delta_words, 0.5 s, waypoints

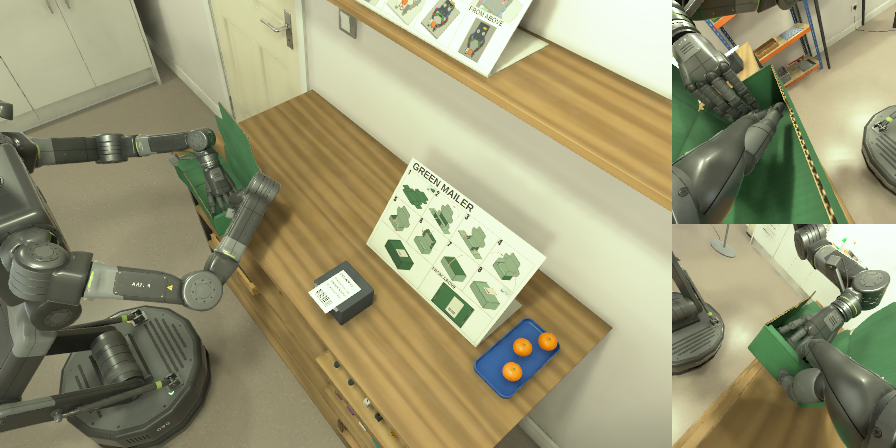R -281 1073 890, 1 100 -1, -75 1 66, 6, tips 21 60 115, 20 80 129, 4 81 126, -12 80 123, -28 88 110. L -385 1125 988, -10 99 -11, -60 3 80, 29, tips 55 -104 75, 26 -140 101, 4 -155 100, -18 -147 96, -40 -123 85. Base. Camera 1932, 0 78 63, 100 0 0

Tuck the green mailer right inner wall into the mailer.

R away 1 ccw 1 tipleft 1 close 5t500508493i500493500m500500500r500500500l500501499 L left 3 down 6 near 1 tipaway 1 ccw 1 tipleft 2 close 1i501497496m497503504r501506506l500500500 B500500500
